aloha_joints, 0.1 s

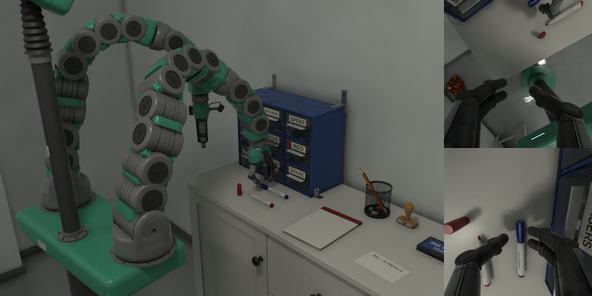R joints 8 10 -19 25 45 15 -12, 625 -158 39, 15 -1 -99, 98 -9 15, 30, tips 0 -24 146, 12 23 147, -12 23 147. L joints -25 5 0 24 -1 22 75, 496 11 192, 0 0 -100, -64 -77 0, 35, tips 0 27 145, 12 -26 147, -12 -26 147. Camera -593 -1223 820, 64 67 -37, 71 -70 -5
[-0.431, 0.094, 0.004, 0.426, -0.009, 0.384, 1.307, 0.28, 0.000, 0.027, 0.145, 0.012, -0.026, 0.147, -0.012, -0.026, 0.147, 0.143, 0.175, -0.334, 0.435, 0.783, 0.257, -0.206, 0.24, 0.000, -0.024, 0.146, 0.012, 0.023, 0.147, -0.012, 0.023, 0.147]

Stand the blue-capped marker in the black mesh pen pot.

[-0.431, 0.094, 0.004, 0.426, -0.009, 0.384, 1.307, 0.28, 0.000, 0.027, 0.145, 0.012, -0.026, 0.146, -0.012, -0.026, 0.146, 0.144, 0.178, -0.344, 0.432, 0.785, 0.256, -0.184, 0.24, 0.000, -0.025, 0.145, 0.012, 0.023, 0.146, -0.012, 0.023, 0.146]
